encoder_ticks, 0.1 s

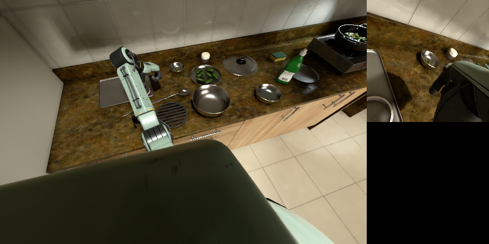R joints -103 47 76 -34 -101 48, 21 712 957, 3 1 -100, 75 66 2, 63, tips 19 0 149, 19 112 150, 8 53 89, -13 48 80. Torso joints 560. Base. Head 76 58. Camera 46 67 1526, 13 51 -85, 97 -24 0
874,2587,2913,1658,895,2597,63,19,0,149,19,112,150,8,53,89,-13,48,80,560,0,0,2048,2914,2707

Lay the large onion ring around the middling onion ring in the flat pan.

838,2612,2824,1655,919,2679,63,19,-1,149,19,112,150,7,53,89,-13,48,79,560,0,0,2048,2913,2707
